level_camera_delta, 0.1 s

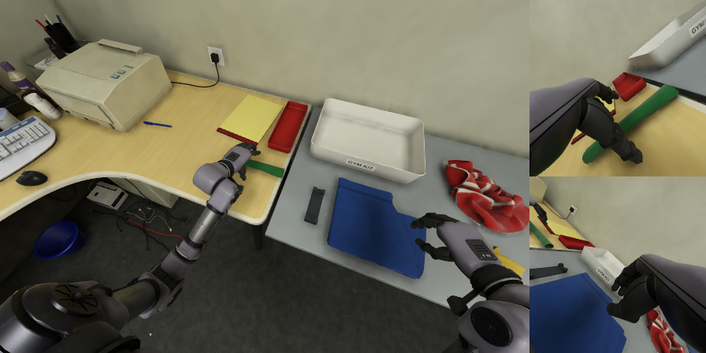R 383 489 133, -1 91 40, -1 -40 91, 22, tips 15 28 124, 22 66 126, 5 65 125, -12 66 121, -32 66 110. L -59 618 433, 20 91 36, -45 41 -79, 96, tips 21 10 124, 26 -106 124, 5 -107 125, -16 -109 121, -40 -105 101. Base. Camera 676, 0 85 52, 100 0 0

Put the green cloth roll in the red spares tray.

R500500500500500500501t500500500i500500500m500500500r500500500l500499500 L501500501498500501497t494494500i500505501m500506500r501508501l501506504 B500500500
